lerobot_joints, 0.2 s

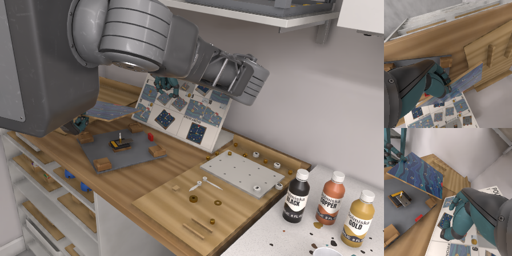R joints 62 29 -69 76 82 -57 -30, 611 -62 1075, 0 0 -100, 39 92 0, 19, tips 16 23 106, 17 71 108, 6 44 74, -10 41 66. L joints 35 54 -92 126 -27 -73 -83, 433 172 1033, 99 -4 9, -9 0 100, 2, tips 16 -48 122, 23 -65 124, 6 -65 124, -10 -43 56. Torso joints 621. Base. Camera -440 -502 1522, 85 27 -45, 33 -94 6
{"right_j1.pos": 61.7, "right_j2.pos": 29.0, "right_j3.pos": -68.8, "right_j4.pos": 76.3, "right_j5.pos": 81.9, "right_j6.pos": -57.1, "right_j7.pos": -29.9, "right_grip.pos": 20, "right_thumb_x.pos": 16.3, "right_thumb_y.pos": 23.2, "right_thumb_z.pos": 106.3, "right_index_x.pos": 16.8, "right_index_y.pos": 70.7, "right_index_z.pos": 107.9, "right_middle_x.pos": 6.2, "right_middle_y.pos": 43.6, "right_middle_z.pos": 74.1, "right_ring_x.pos": -10.0, "right_ring_y.pos": 40.5, "right_ring_z.pos": 65.9, "left_j1.pos": 35.0, "left_j2.pos": 53.8, "left_j3.pos": -92.4, "left_j4.pos": 126.5, "left_j5.pos": -26.6, "left_j6.pos": -72.9, "left_j7.pos": -82.5, "left_grip.pos": 2, "left_thumb_x.pos": 15.8, "left_thumb_y.pos": -48.2, "left_thumb_z.pos": 121.6, "left_index_x.pos": 22.8, "left_index_y.pos": -64.8, "left_index_z.pos": 124.2, "left_middle_x.pos": 6.2, "left_middle_y.pos": -64.8, "left_middle_z.pos": 123.8, "left_ring_x.pos": -9.8, "left_ring_y.pos": -43.1, "left_ring_z.pos": 56.1, "t1.pos": 620.8, "forward.pos": 0.0, "left.pos": 0.0, "turn_left.pos": 0.0}

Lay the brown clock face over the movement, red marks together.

{"right_j1.pos": 61.7, "right_j2.pos": 29.0, "right_j3.pos": -68.8, "right_j4.pos": 76.3, "right_j5.pos": 81.9, "right_j6.pos": -57.1, "right_j7.pos": -29.9, "right_grip.pos": 20, "right_thumb_x.pos": 16.4, "right_thumb_y.pos": 23.0, "right_thumb_z.pos": 106.3, "right_index_x.pos": 16.9, "right_index_y.pos": 70.8, "right_index_z.pos": 107.8, "right_middle_x.pos": 6.2, "right_middle_y.pos": 43.8, "right_middle_z.pos": 73.8, "right_ring_x.pos": -10.0, "right_ring_y.pos": 40.5, "right_ring_z.pos": 66.0, "left_j1.pos": 35.6, "left_j2.pos": 57.1, "left_j3.pos": -94.9, "left_j4.pos": 127.9, "left_j5.pos": -30.2, "left_j6.pos": -64.7, "left_j7.pos": -84.4, "left_grip.pos": 0, "left_thumb_x.pos": 18.4, "left_thumb_y.pos": -74.2, "left_thumb_z.pos": 106.0, "left_index_x.pos": 21.2, "left_index_y.pos": -50.2, "left_index_z.pos": 119.5, "left_middle_x.pos": 5.6, "left_middle_y.pos": -50.5, "left_middle_z.pos": 118.0, "left_ring_x.pos": -9.8, "left_ring_y.pos": -43.1, "left_ring_z.pos": 56.1, "t1.pos": 620.9, "forward.pos": 0.0, "left.pos": 0.0, "turn_left.pos": 0.0}
